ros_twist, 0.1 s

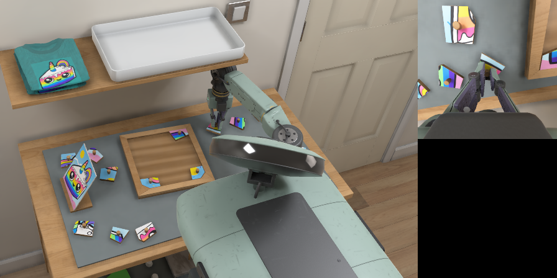R 798 -232 47, 1 0 -100, 25 97 0, 9. Base. Camera -504 512 1463, 62 -34 -71, -40 -91 9

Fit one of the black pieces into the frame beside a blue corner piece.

twist: {linear: {x: -0.014, y: 0.037, z: 0.094}, angular: {x: -0.02, y: 0.03, z: 0.64}}
gripper: {position: 0.006}
cmd_vel: {linear: {x: 0.000, y: 0.000}, angular: {z: 0.00}}
